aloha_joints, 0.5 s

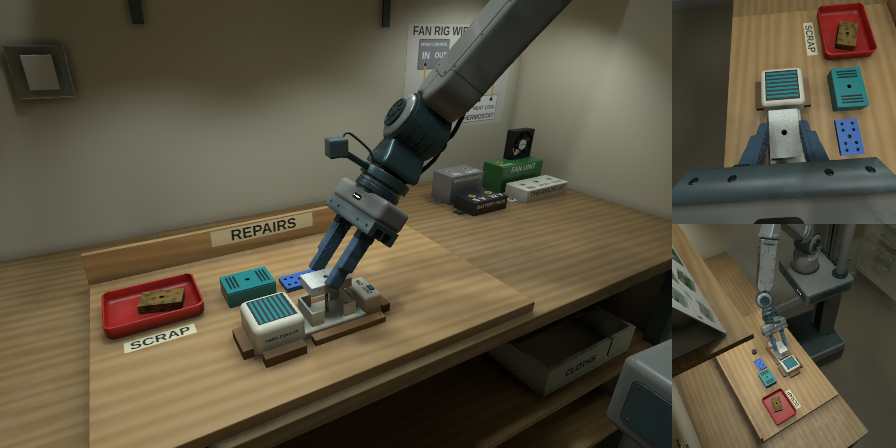R joints -24 37 18 108 54 24 73, 435 434 100, -4 59 -80, 100 9 1, 38. Torso joints 567. Base. Camera -19 617 387, 84 -36 -41, -40 -92 0
[-0.418, 0.652, 0.317, 1.892, 0.945, 0.422, 1.278, 0.34, 0.567, 0.000, 0.000, 0.000]

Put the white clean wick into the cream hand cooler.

[-0.405, 0.671, 0.330, 1.894, 0.958, 0.407, 1.252, 0.31, 0.566, 0.000, 0.000, 0.000]
